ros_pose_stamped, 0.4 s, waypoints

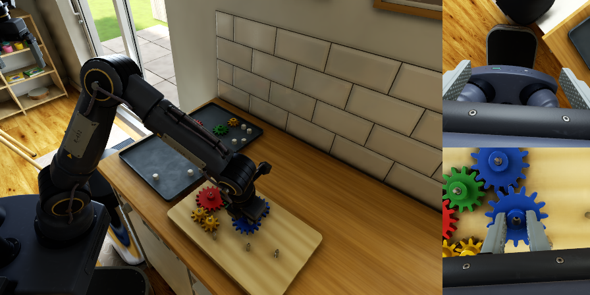R 36 -671 990, 17 -15 -97, -67 -74 0, 24. L 378 -16 1286, 0 0 -100, 0 -100 0, 110. Base. Camera -381 -611 1627, 74 1 -67, -1 -100 -2
right_pose: {position: {x: 0.0362, y: -0.6713, z: 0.9899}, orientation: {x: 0.926, y: -0.358, z: 0.109, w: 0.041}}
right_gripper: {position: 0.0239}
left_pose: {position: {x: 0.3776, y: -0.0164, z: 1.2864}, orientation: {x: -1.000, y: 0.000, z: 0.001, w: 0.001}}
left_gripper: {position: 0.1100}
base: {forward: 0.0000, left: 0.0000, turn_left: 0.000}

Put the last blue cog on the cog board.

right_pose: {position: {x: 0.0363, y: -0.6711, z: 0.9778}, orientation: {x: 0.925, y: -0.360, z: 0.110, w: 0.043}}
right_gripper: {position: 0.0004}
left_pose: {position: {x: 0.3773, y: -0.0160, z: 1.2865}, orientation: {x: -1.000, y: 0.000, z: 0.000, w: 0.000}}
base: {forward: 0.0001, left: 0.0000, turn_left: 0.001}
